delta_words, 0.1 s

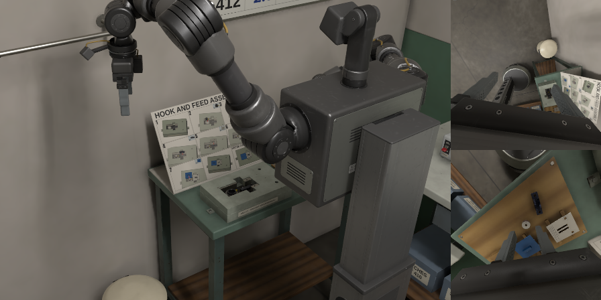R 366 1111 1812, 0 100 0, -98 0 -21, 40. L -236 621 1269, 0 100 0, -9 0 100, 110. Base. Camera 1169, 1 52 86, 100 -2 0

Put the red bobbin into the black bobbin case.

R left 1 down 2 near 1 tipaway 0 L right 0 B500500500
